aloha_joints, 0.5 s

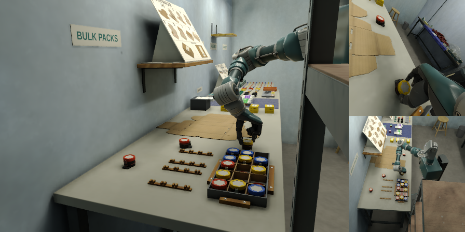R joints 73 60 -106 127 -90 100 44, 257 -233 35, -1 -2 -100, -89 -45 2, 23, tips 15 20 125, 15 73 126, 6 44 74, -10 40 66, -21 39 60. Torso joints 695. Base. Camera 427 739 367, 11 -97 -23, -99 -11 -3
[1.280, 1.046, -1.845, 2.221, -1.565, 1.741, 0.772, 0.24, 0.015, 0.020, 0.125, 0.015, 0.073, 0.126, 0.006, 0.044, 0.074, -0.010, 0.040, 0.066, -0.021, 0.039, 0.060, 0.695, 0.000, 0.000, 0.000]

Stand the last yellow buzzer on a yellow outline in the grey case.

[1.295, 1.052, -1.834, 2.236, -1.544, 1.756, 0.779, 0.07, 0.015, 0.033, 0.122, 0.016, 0.061, 0.123, 0.006, 0.044, 0.070, -0.010, 0.040, 0.062, -0.020, 0.039, 0.057, 0.695, 0.000, 0.000, 0.000]
